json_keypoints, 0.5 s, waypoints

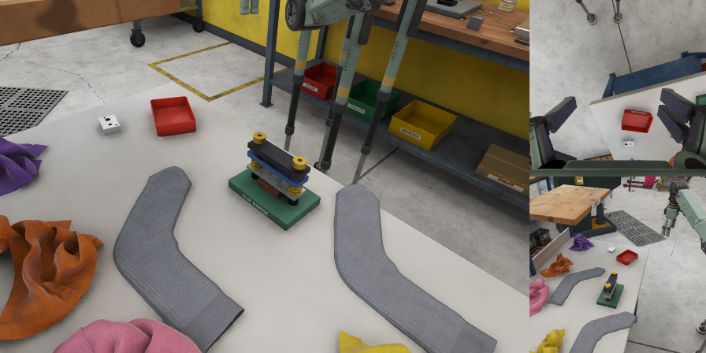R 556 146 237, 0 0 -100, 0 100 0, 120. Base. Camera 970 978 480, -41 -63 -66, -87 49 7
{"arm": {"points": [555.4, 145.7, 357.0, 555.6, 75.7, 237.0, 555.5, 215.7, 237.0]}, "base": [0.0, 0.0, 0.000]}

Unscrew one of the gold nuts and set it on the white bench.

{"arm": {"points": [555.4, 145.6, 357.3, 555.5, 75.6, 237.3, 555.5, 215.6, 237.3]}, "base": [21.5, 21.6, 0.025]}
